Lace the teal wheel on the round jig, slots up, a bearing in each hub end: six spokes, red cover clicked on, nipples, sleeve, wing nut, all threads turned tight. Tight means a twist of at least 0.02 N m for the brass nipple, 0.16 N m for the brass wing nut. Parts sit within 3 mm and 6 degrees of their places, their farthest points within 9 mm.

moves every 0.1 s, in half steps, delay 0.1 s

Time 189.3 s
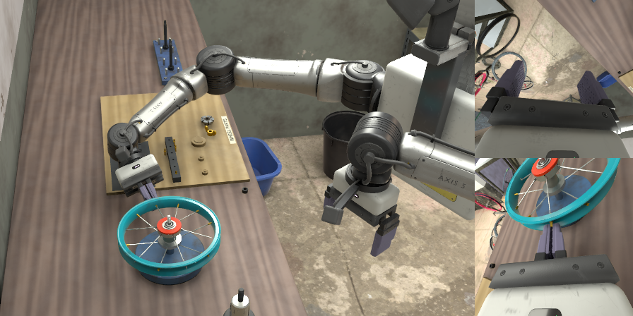C537 R464731510551538423414528457002e495694603 L557677436500600500436500577094e635644412

R499502504
R499502506
hold
hold
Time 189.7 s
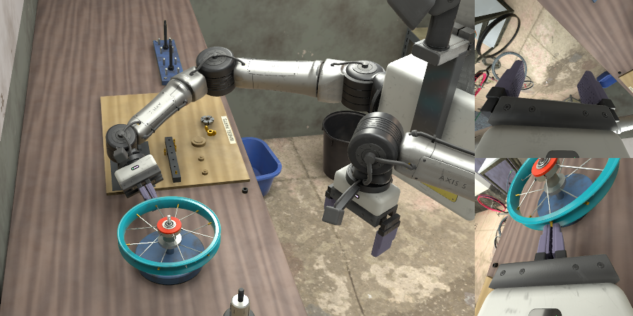C537 R465731510551537422414528457002e495695603 L558677435500600500436500577094e635644412

hold
R498500502
R500500500500500500510
R500500498500500500509
hold
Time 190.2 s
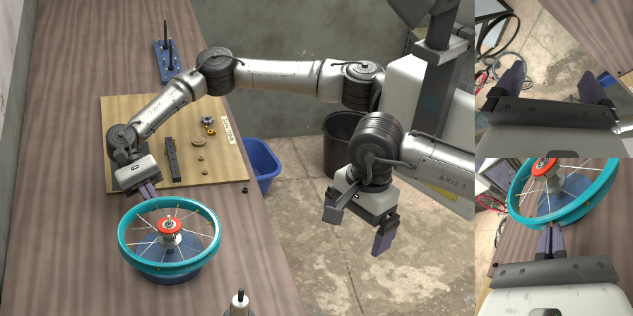C537 R464731510551537422414528457002e495695603 L557677436500600500436500577094e635644412

hold
hold
R502500500
hold
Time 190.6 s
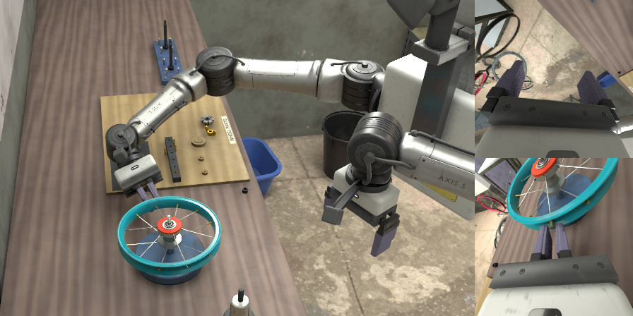C537 R464731510551537422414528457011e495695603 L557677436500600500436500577094e635644412

hold
hold
R499498504
R496492509502500500500
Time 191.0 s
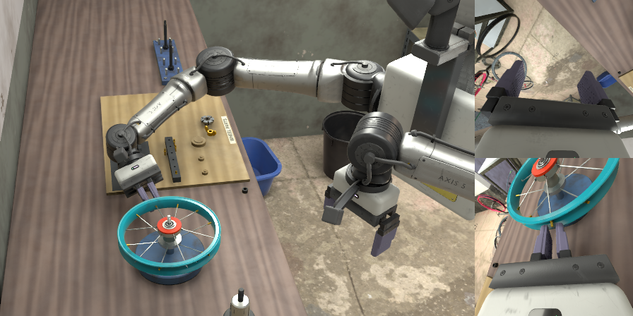C537 R464731510551537422414529457011e495695604 L557677436500600500436500577094e635644412

R494468513506500501500e499472506
R494442513513498502500
R497424505523496504500
R501428496534496506500
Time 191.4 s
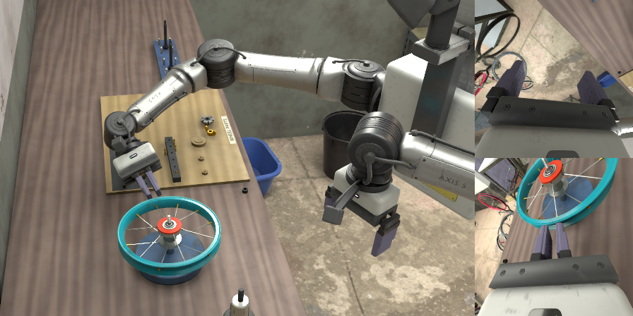C537 R464719512552547428414532460011e495687604 L557677436500600500436500577094e635644412

R509448482545492510500
R512478475552490516500
R511504471559486523500
R510518469561484531500e497442413
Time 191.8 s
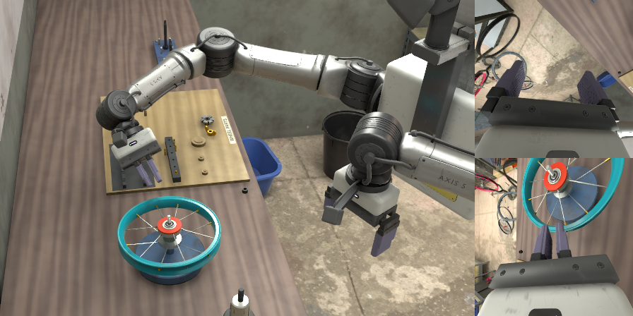C537 R465715508549572451413536465011e494676594 L557677436500600500436500577094e635644412

R510522467560480537500e504440405
R510520469559478542500e510442402
R508520470555476544500
R506520470550474545500
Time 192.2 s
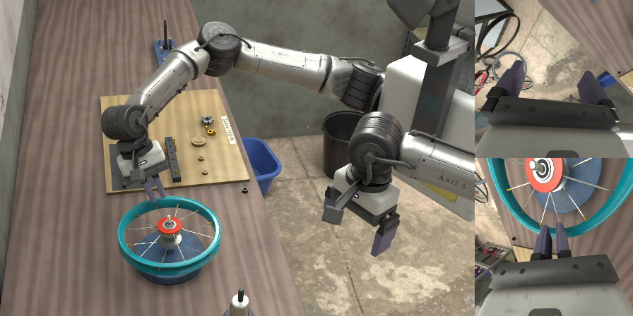C537 R467720501525597498410523464011e496664574 L557677436500600500436500577094e635645412

R504522481538478537500
R502524491523484524500
R500530502511492512500e496516491
R500530508e491524506
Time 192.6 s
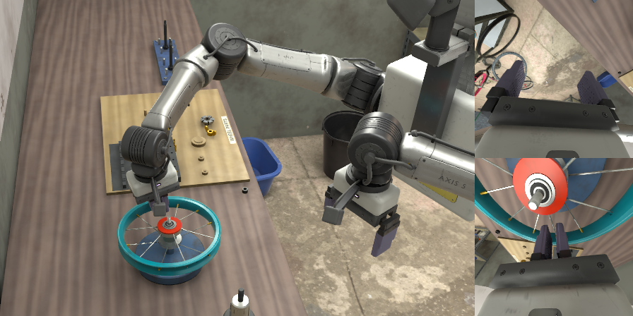C537 R468724499509599515411514458011e497662565 L557677436500600500436500577094e635645412

R500524508e494518509
R499512506500500500489
hold
R500502500
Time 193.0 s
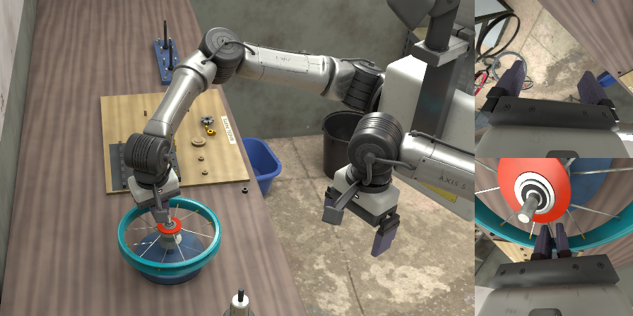C537 R468728501509598515411514458006e496664566 L558677436500600500436500577094e635645412

hold
hold
hold
R507500503501508496500
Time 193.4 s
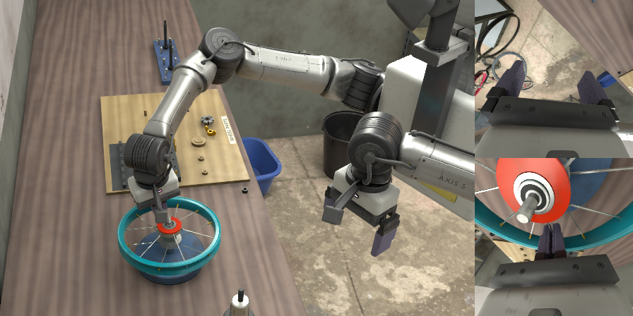C537 R468728501509598515410514458002e496664566 L557677436500600500436500577094e635645412

R513500504502518491500
R522500506505530483500
R532500506506542476500
R540500505504552471500
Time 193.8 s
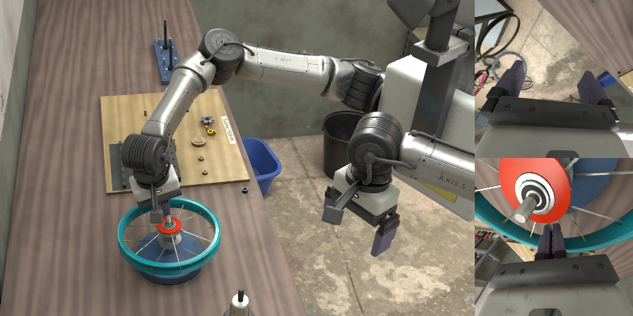C537 R473728502525596514406528482002e496666567 L557677436500600500436500577094e635645412

R545500499500560467500
R546500493495562464500
R545500489493562465500
R540498484490556469500e494514542
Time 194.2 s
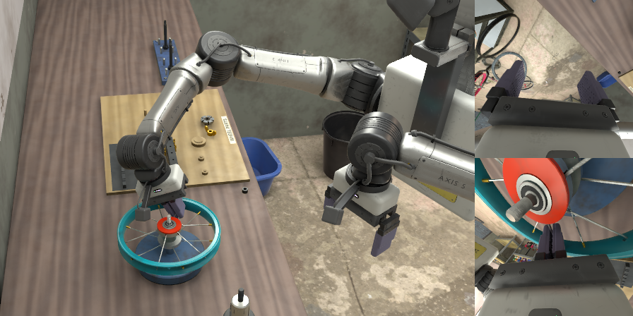C537 R481728501548588497414548516002e494670573 L557677436500600500436500577094e635645412

R533500483489550476500e496508542
R524500485490538482500
R514500489491524487510
R507500495495512495507
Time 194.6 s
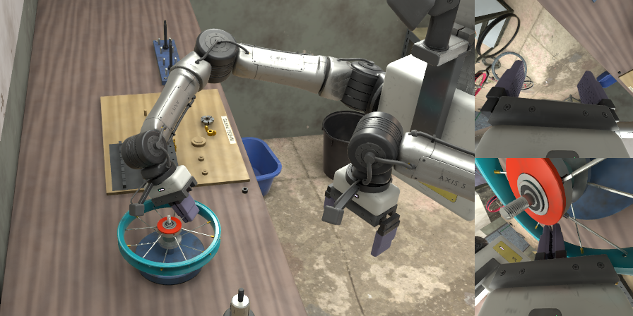C537 R487727497556579476429561535002e494672580 L557677436500600500436500577094e635645412

hold
hold
hold
hold
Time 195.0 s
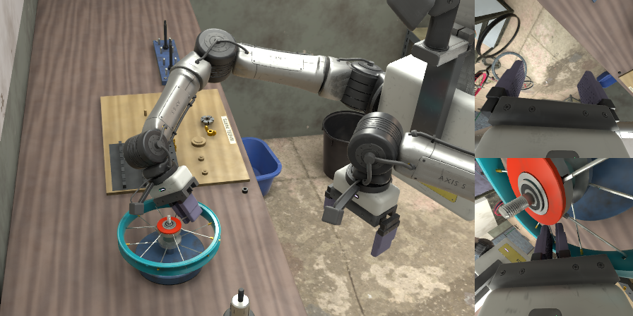C537 R487727497556579475429561536009e494672581 L557677436500600500436500577094e635645412

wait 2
R498502500522508528500
R494504503546518558500e517428470
R494500503563522582500e523420449
R493500505569526591500e522442426
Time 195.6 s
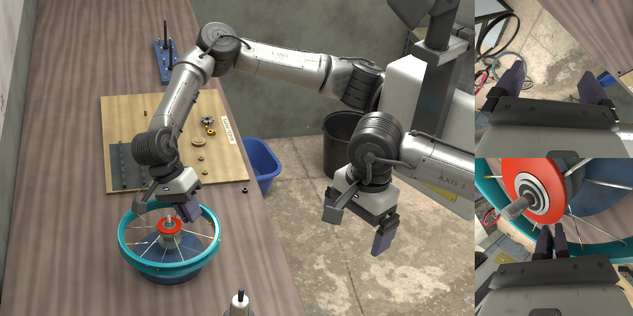C537 R486728498524597496420523555009e496661576 L557677436500600500436500577094e635645412

R493498503569526591500e521468408
R493496503563524585500e523486398
R494496501552520569500e522496406
R498496500539514552492
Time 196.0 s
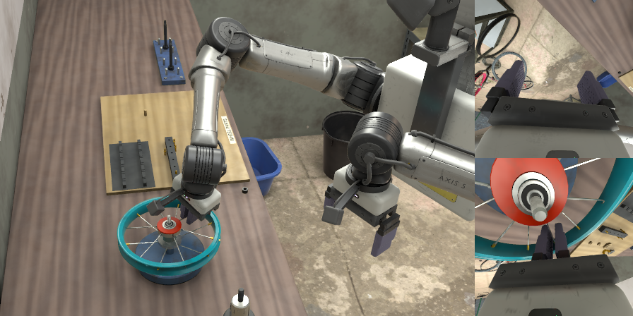C537 R485728499475590534434458562009e501657557 L557677436500600500436500577094e635645412

R498498502522508530500
hold
hold
hold
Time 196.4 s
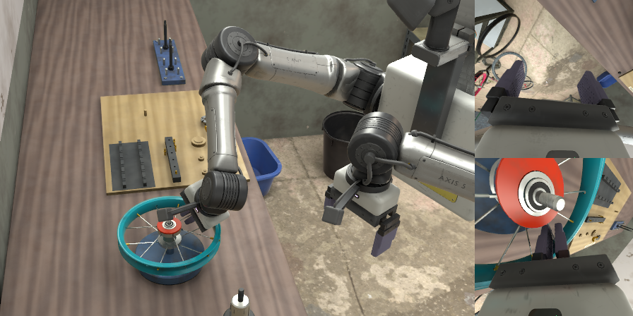C537 R484727499461579548447439559003e503656551 L557677436500600500436500577094e635645412

hold
R502500498497498493500
R502504498472490463500
R504506497447480429500
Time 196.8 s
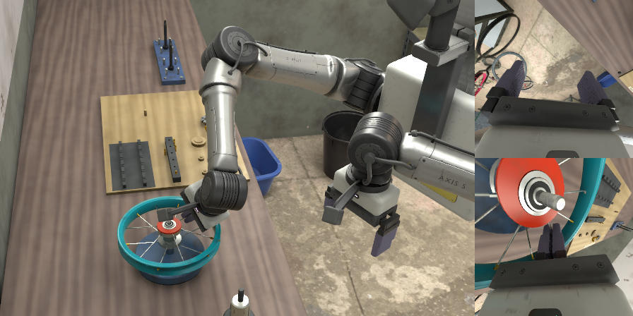C537 R485727499464582545444443559002e501657556 L558677435500600500436500577094e635645412

R506504499432474411500
R507502497429472406500
R509500494426472404500
R507498495429474408510
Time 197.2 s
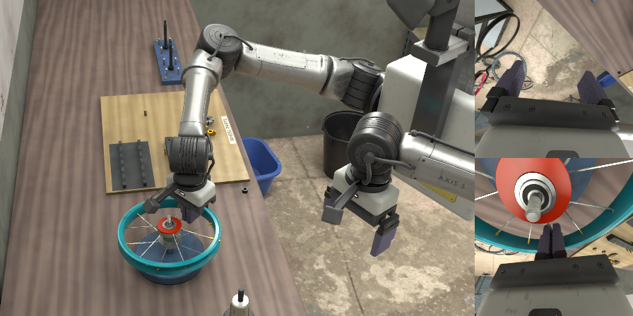C537 R486728498519598500419516556002e494673579 L557677436500600500436500577094e635645412

R502498498449484437507
R500498500476492470500
R500500500505502507500
R498502500527512535500
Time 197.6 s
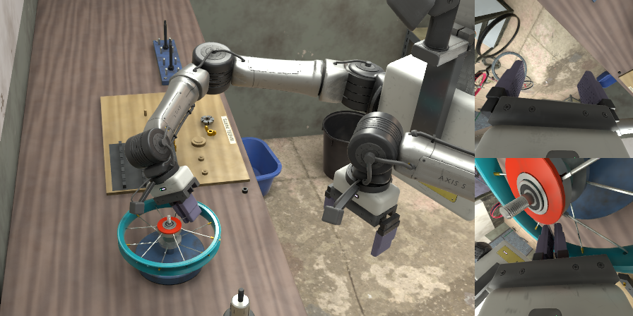C537 R487727498554581477428558538008e493681583 L557677436500600500436500577094e635645412

R496504501549520564500e509424464
R493504503565524583500
R493498503571526594500
R493496505569526593500e536420383
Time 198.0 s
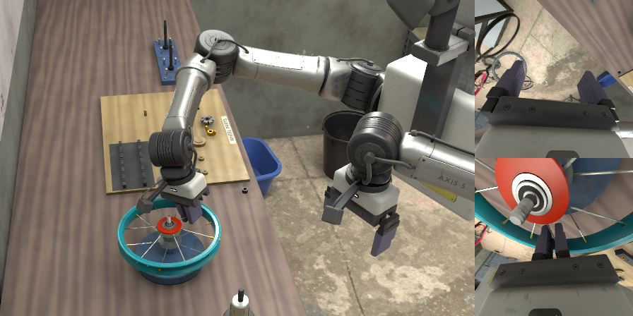C537 R485728498500599513422492562008e496665571 L557677436500600500436500577094e635645412

R495496505558522578500e539442386
R494496503544516557492
R496496503527510535500
R498498502514504518500
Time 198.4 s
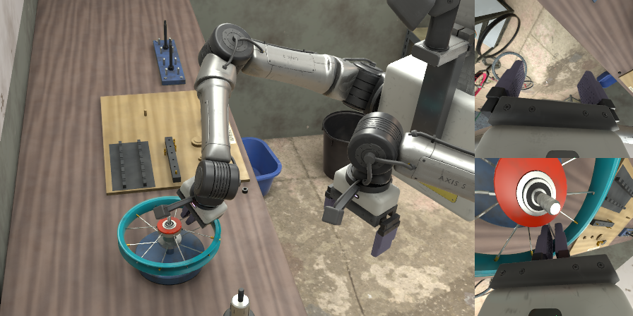C537 R484728499465583544443444560008e502657553 L558677436500600500436500577094e635645412

R500500502505502507500
hold
hold
hold
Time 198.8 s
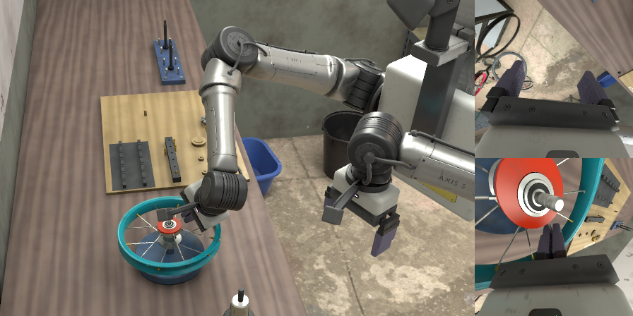C537 R484727499461579548447439559002e503656551 L557677436500600500436500577094e635645412

hold
hold
R504504497472490463500
R506506497445478425500
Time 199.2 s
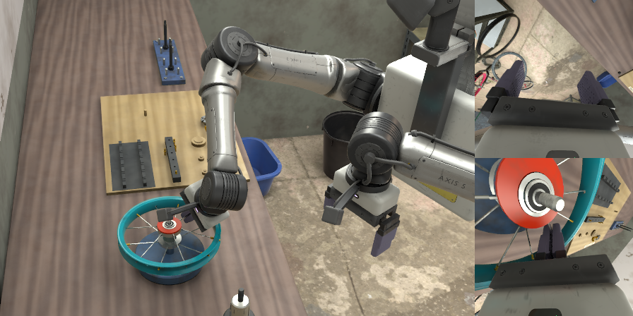C537 R485728499463580547445440559002e501657555 L557677435500600500436500577094e635645412

R504504499429472408500
R506502497429472406500
R509502494426474404500
R509498494429476410510
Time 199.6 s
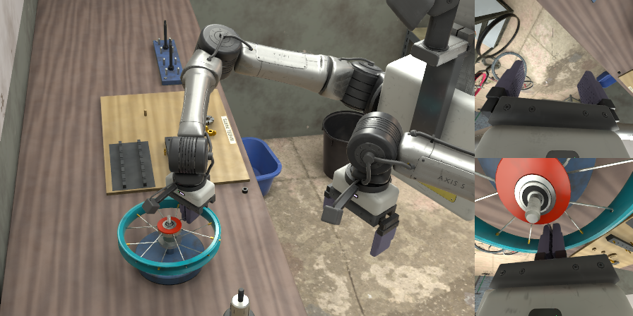C537 R486728498528596494420527553002e494673579 L557677436500600500436500577094e635645412

R504496499449482437507e493564536
R500498500475492468500
R500502500503502504500
R498504502525510532500
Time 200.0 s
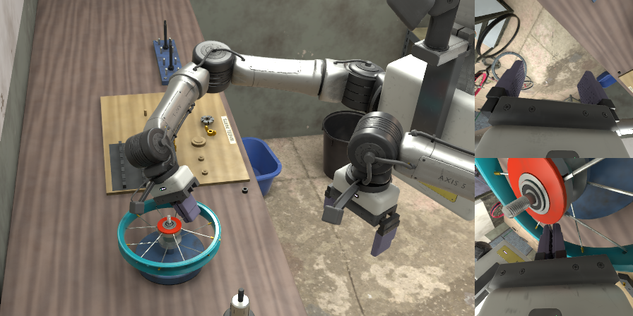C537 R486728498552582478427557539011e493680583 L557677436500600500436500577094e635645412

R496502503547518562500
R493502503563524583500
R492500502571526594500
R493498503571526592500e536418381
